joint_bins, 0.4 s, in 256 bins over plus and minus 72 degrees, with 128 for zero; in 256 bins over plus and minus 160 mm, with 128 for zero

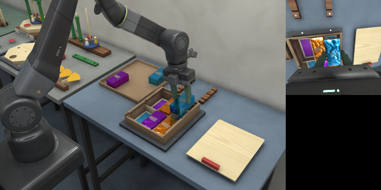R joints 23 43 83 -12 51 -14, 521 -300 100, -1 -17 -99, -2 -99 17, 48. Torso joints 434. Base. Camera -235 -764 768, 61 53 -59, 63 -77 -4

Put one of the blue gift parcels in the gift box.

128 132 129 127 123 130 106 128 128 128 128
